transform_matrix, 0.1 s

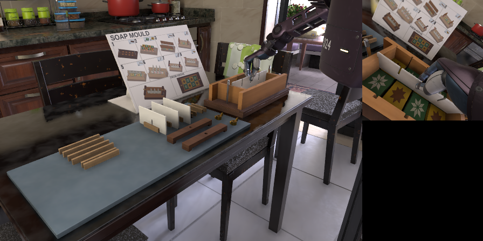R 131 -618 852, 11 17 -98, 77 -64 -3, 0, tips 13 31 104, 18 42 106, 2 42 104, -10 42 102, -24 41 92. Base. Camera 349 471 1166, 4 -91 -42, -100 -4 -1
matrix: 0.634 0.766 0.106 0.131 0.747 -0.642 0.175 -0.618 0.202 -0.032 -0.979 0.852; gripper: 0.000; thumb: 0.013 0.031 0.104; index: 0.018 0.042 0.106; middle: 0.002 0.042 0.104; ring: -0.010 0.042 0.102; little: -0.024 0.041 0.092
base: 0.000 0.000 0.000

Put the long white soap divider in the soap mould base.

matrix: 0.637 0.763 0.106 0.132 0.744 -0.645 0.174 -0.617 0.201 -0.032 -0.979 0.841; thumb: 0.016 0.054 0.094; index: 0.016 0.028 0.100; middle: 0.003 0.037 0.102; ring: -0.010 0.038 0.100; little: -0.023 0.039 0.091
